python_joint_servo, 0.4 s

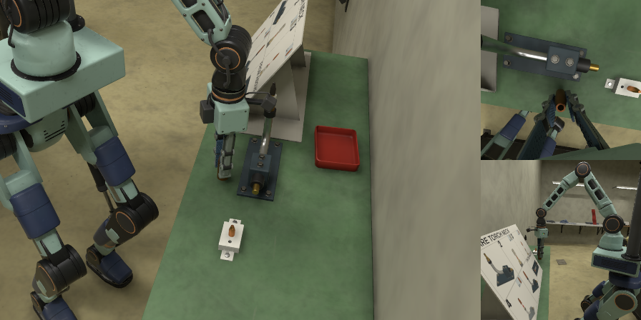R joints 2 32 21 113 -18 38 153, 464 113 48, 0 0 -100, 84 -54 0, 24. Torso joints 338. Base. Camera 983 -537 828, -43 60 -68, 76 64 8
arm.servo_j([0.042, 0.552, 0.364, 1.971, -0.311, 0.668, 2.664])
arm.gripper.move(0.024)
torso.move(0.338)
base.move(0.000, 0.000, 0.000)

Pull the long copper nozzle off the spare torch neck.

arm.servo_j([0.032, 0.571, 0.351, 1.972, -0.318, 0.647, 2.670])
arm.gripper.move(0.000)
